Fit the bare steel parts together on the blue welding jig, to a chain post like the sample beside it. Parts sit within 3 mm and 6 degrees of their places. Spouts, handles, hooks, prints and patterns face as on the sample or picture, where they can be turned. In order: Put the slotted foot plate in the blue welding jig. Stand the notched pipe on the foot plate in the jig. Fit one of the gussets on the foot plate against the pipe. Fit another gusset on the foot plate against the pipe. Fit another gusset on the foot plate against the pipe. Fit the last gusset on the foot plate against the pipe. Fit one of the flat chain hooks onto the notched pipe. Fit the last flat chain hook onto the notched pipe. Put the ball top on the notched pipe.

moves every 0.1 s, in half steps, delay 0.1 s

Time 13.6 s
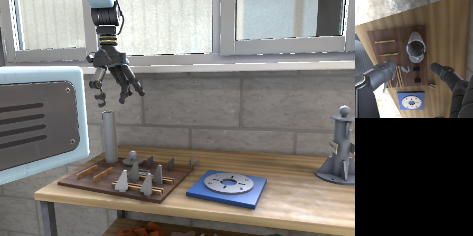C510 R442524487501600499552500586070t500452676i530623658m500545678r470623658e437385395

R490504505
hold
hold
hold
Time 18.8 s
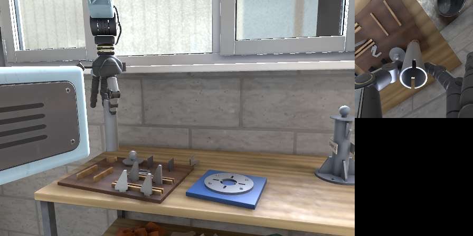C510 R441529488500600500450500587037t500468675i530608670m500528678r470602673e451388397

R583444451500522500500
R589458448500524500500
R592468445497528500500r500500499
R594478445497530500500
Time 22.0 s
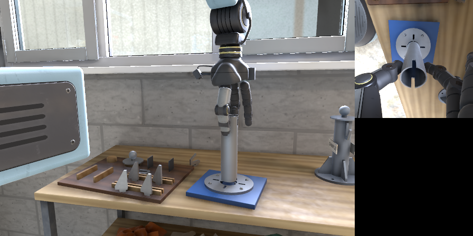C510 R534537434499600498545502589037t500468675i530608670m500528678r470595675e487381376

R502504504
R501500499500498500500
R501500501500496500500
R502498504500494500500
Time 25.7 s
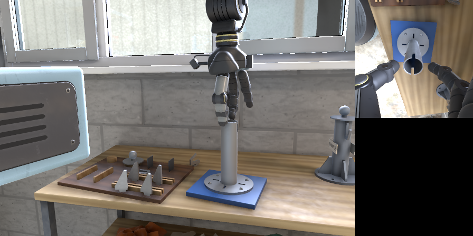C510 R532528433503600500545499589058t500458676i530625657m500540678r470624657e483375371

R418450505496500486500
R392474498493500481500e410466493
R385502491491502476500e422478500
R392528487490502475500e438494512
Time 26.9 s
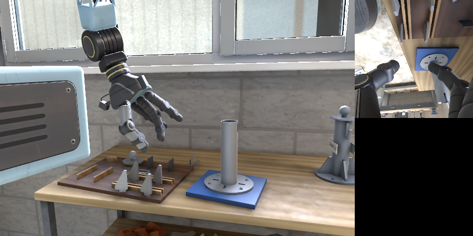C510 R479545425544589486544492589058t500458676i530625657m500540678r470624657e449377386

R459566480e451550550
R476550484e469536534
R491526492
hold
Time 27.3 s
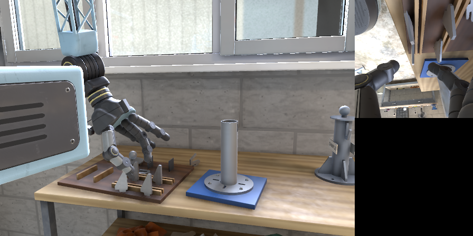C510 R472558422548586485544492590058t500458676i530625657m500540678r470624657e438387397

hold
hold
R500500500
Rm500499500
Rt500504500m500496500
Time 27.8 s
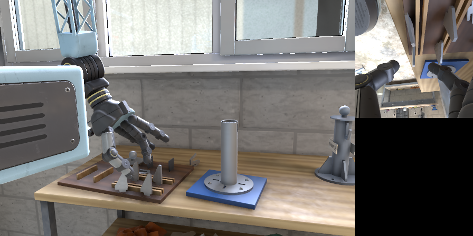C510 R471558422548586485544492590058t500458676i530625657m500540678r470624657e438388397

R500502500t500505500m500495500
R503502500t500505500m500495500
R503502500t500505500m500495500
R503502500t500505500m500495500
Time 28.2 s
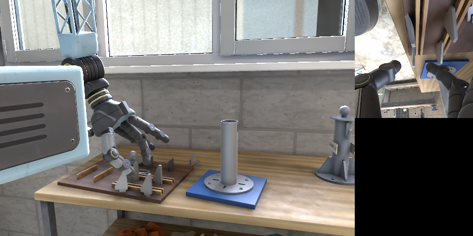C510 R472559422548586485544492590048t500463676i530625657m500534678r470624657e438388398

R501502499t500505500m500495500
R507514498t500505500m500495500
R515528495499502501500t500505500m500495500
R521536494t500505500m500495500
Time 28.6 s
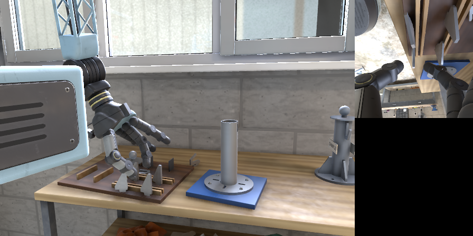C510 R473561421548586485544492590038t500468676i530625657m500529678r470624657e438389398

R519534493499502501500t500505500m500495500
R515530492t500505500m500495500
R515526495t500505500m500495500
R511518496t500505500m500495500
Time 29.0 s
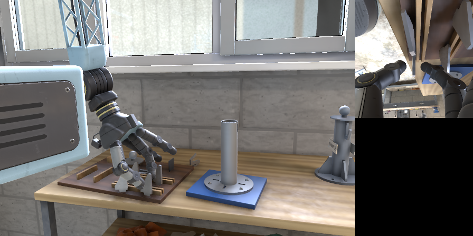C510 R476567420547587483545493589027t500473676i530625657m500523678r470624657e439395403

Rt500505500m500495500
Rt500505500m500495500
R500500500t500505500m500495500
Rt500505500m500495500
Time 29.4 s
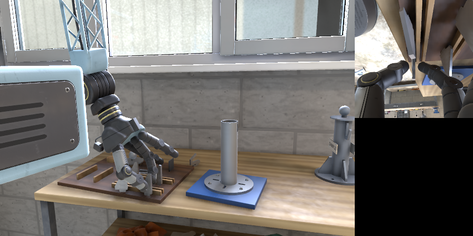C510 R477569420547587483545493589016t500479676i530625657m500518678r470624657e439397404

Rt500505500m500495500
Rt500505500m500495500
Rt500505500m500495500
Rt500505500m500495500
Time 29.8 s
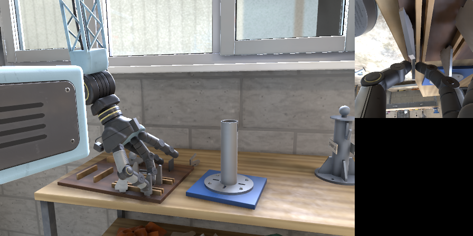C510 R477569420547587483545493589005t500484676i530625657m500512678r470624657e439397404

Rt500501500m500498499
Rt500508496i500498502m500486493r500496503
Rt500515492i500494505m500475486r500493506
Rt500520490i500491508m500470483r500493506
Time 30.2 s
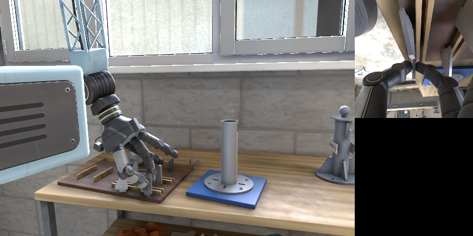C510 R477569420547587483545493589001t500486676i530624658m500510678r470622659e439397404

R500486500t500518491i500491507r500492506
R500470500t500518491i500492506r500492506
R511454502i500492506r500492506
R526444507i500492505r500492505
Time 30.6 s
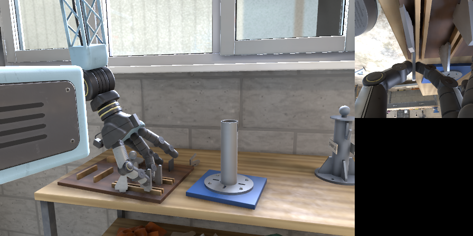C510 R477565420547587483545493589000t500487675i530613666m500509677r470613666e439394403

R551440518i500492505r500492505
R574440528497500500500i500495503r500492505
R593456540497498500500i500494503r500492505e570484479
R602474545497496500500r500493504e572502491
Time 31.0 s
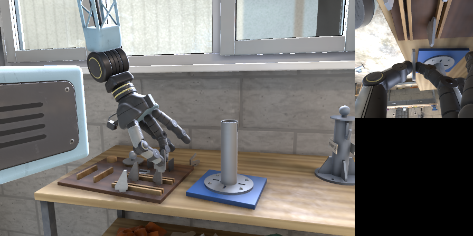C510 R489553424547587483545494589000t500487675i530605671m500509677r470604672e447386395

R606498546496496499500
R605518545496496499500i500495502
R596536540
R584548532i500495502r500498501
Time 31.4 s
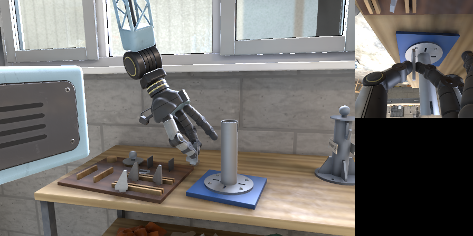C510 R511554434547586481542497591000t500487675i530599674m500509677r470599675e461390396

R565548520500498500500
R546542509
R526526501501498499500
R510510498501498499500
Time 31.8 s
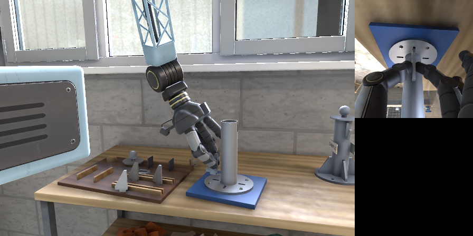C510 R523563437547586481542497591000t500487675i530596676m500509677r470597676e470400402

R500502500
hold
hold
R500504500
R500512500501498501500
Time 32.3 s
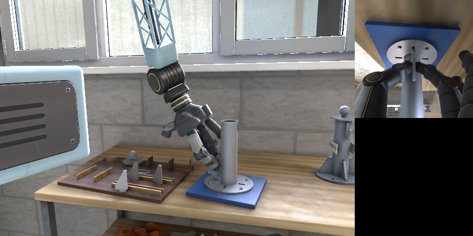C510 R524564437548586482541497591000t500487675i530595676m500509677r470597676e470401403

R500514500
R500512500501498501500
R502508504
R503506505
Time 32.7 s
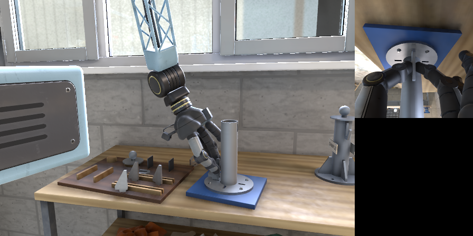C510 R524567437547586483540496592000t500487675i530595676m500509677r470597676e470402404

R503504503503500500500
R498506496506500500500
R498506493507500501500e497496497
R497506495509500502500e498494496
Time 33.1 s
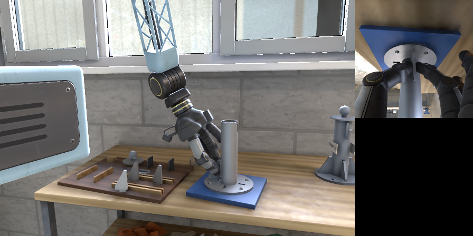C510 R524568437547587484540495592000t500487675i530595676m500509677r470597676e470403404

R498504496
R499502499504500501500
R499502501
hold
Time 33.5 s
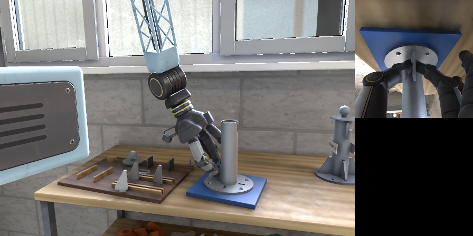C510 R524569437546588488540491591000t500487675i530595676m500509677r470597676e469402404

Rt500516492m500473486
Rt500507497m500487495
Rt500499500m500499500
Rm500501500
hold
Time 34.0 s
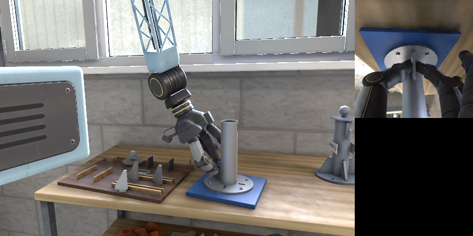C510 R524569437546588488540491591000t500486675i530595676m500510678r470597676e469402404

Rt500499500m500501500
Rt500498500m500501500
Rt500494500i500505497m500506499r500505497
Rt500488500i500515492m500511499r500515491
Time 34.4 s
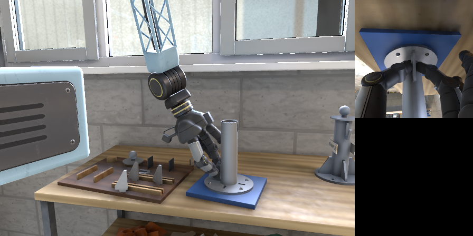C510 R524569437546588488540491591004t500485675i530595676m500512678r470597676e469402404

Rt500487500i500517491m500513500r500520487
Rt500491501i500521487
Ri500515490r500514490
Ri500511491r500509493
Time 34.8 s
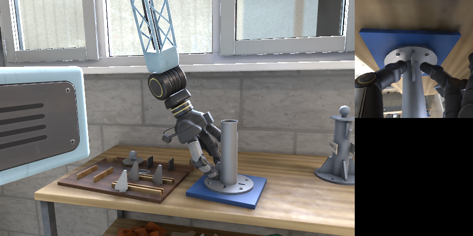C510 R524569437546588488540491591027t500473675i530613666m500524678r470614665e469402404

R494490500r500506495
R486476504i500504496r500502498
R476460506i500505496r500504496
R466450508
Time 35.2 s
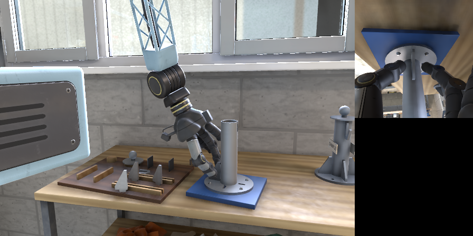C510 R523567437546588488540491591031t500472676i530621661m500526678r470621661e468400403

R447438509
R424432513499500499500i500501499
R402434517499498499500e456452471
R388442518e452460476
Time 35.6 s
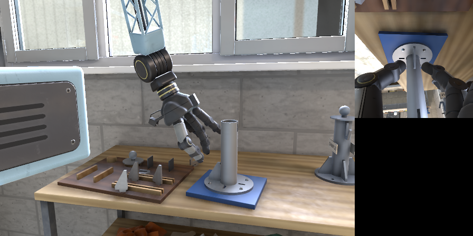C510 R512555439547588489540490591031t500472676i530625657m500526678r470621660e462391397

R381454517499498499500e446470482
R376466516497498497500
R372484515497496497500
R372502515
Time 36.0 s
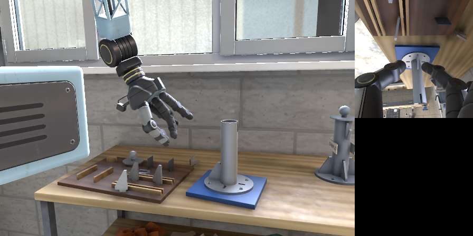C510 R488545443548587489538491592031t500472676i530625657m500526678r470621660e451384393

R382528510499498499500
R397554508
R428566503
R460564497
